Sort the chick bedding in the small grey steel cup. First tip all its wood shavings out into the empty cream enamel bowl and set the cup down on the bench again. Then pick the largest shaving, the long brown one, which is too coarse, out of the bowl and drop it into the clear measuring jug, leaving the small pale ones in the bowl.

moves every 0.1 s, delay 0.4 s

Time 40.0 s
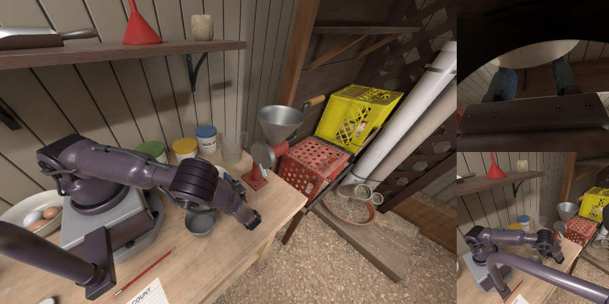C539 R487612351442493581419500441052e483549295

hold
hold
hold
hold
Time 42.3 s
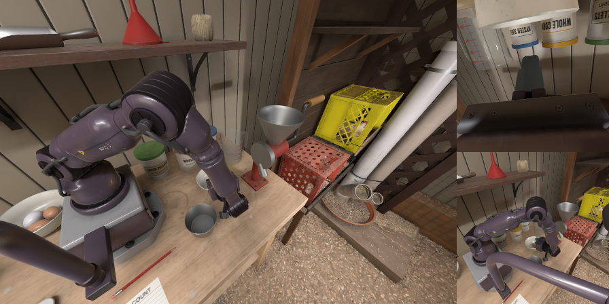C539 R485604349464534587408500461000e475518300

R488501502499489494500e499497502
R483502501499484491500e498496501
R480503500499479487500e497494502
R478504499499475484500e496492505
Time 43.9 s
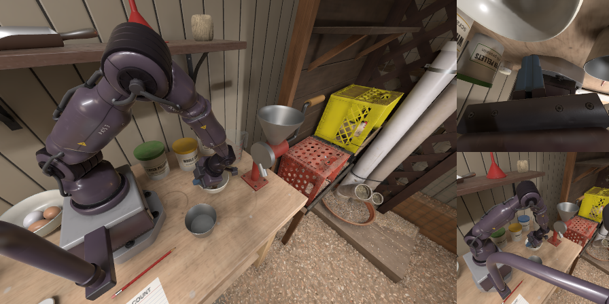C539 R469611345447584510546539420000e469507307

R514494516507467483500e493493504
R511493516505471486500e494494504
R509493515504476489500e495495504
R507494512504482492500e496496503
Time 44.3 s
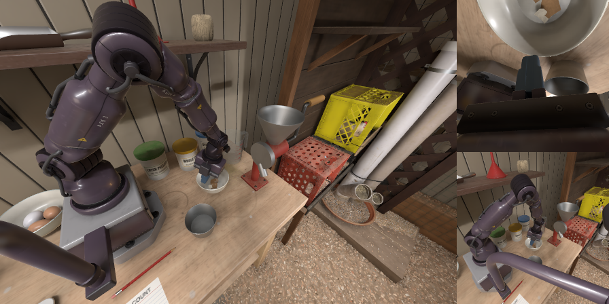C539 R476610348475597497592523470000e466503310

R504496509503488494500e497497501
R501498504501493497500
hold
R500500500
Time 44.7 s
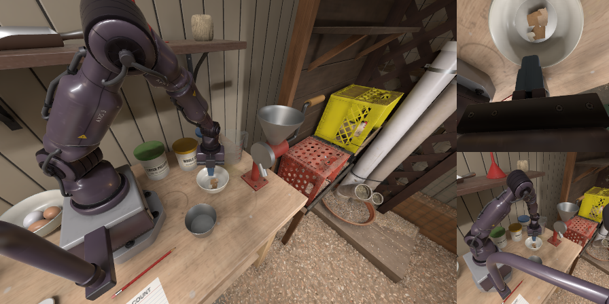C539 R481607355496600499599504511000e464500312

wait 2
R501504499498501500500
R502509498495501501500
R503515497492501502500
R505519496489501502500
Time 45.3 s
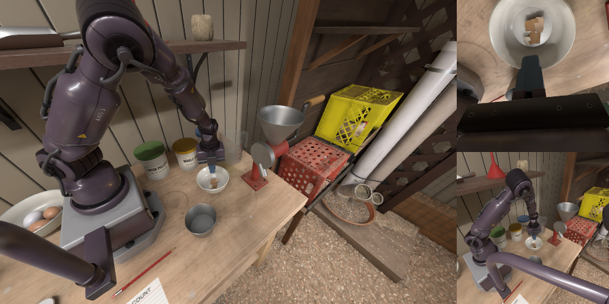C539 R481606357500600500598500520000e463500312

R506523495486502502500
R506525495485502502500
R505524496486501502500
R503522496488501502500
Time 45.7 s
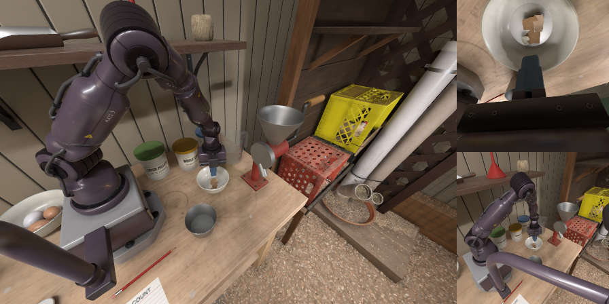C539 R482611356498600491598504518000e466502315

R500519497493501501500
R498515499
R496511500500500500500
R495508500
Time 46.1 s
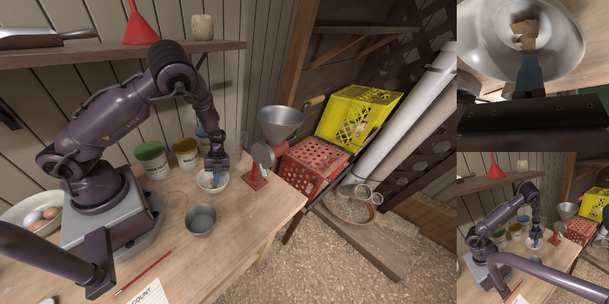C539 R485621354494595470598511515000e473512326

R497506499
R500504499
R501504500
R500504500
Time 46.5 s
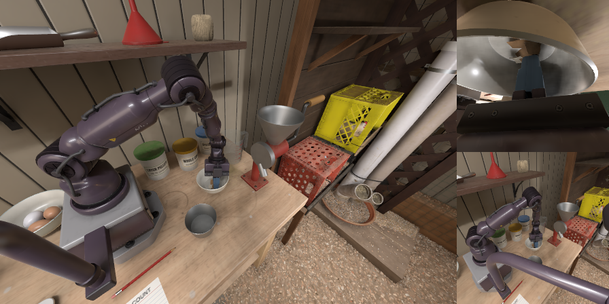C539 R484627353493594466598512513000e476518330

R500506500
R500507500
hold
R500507499
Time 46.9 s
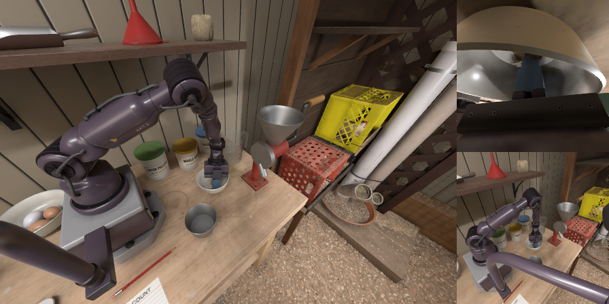C539 R483629353493594466598512513000e476519331

hold
hold
hold
hold
